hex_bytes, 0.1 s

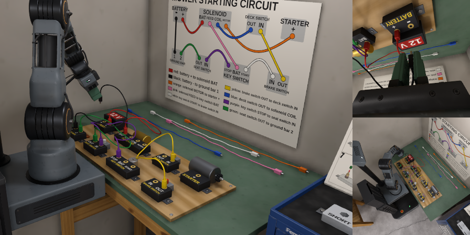R -307 441 1404, 41 89 21, -48 1 88, 12. Base. Camera 1448, 2 35 94, 100 -4 0

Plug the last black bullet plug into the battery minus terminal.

8208008347FF7ED7E2FFF800800800
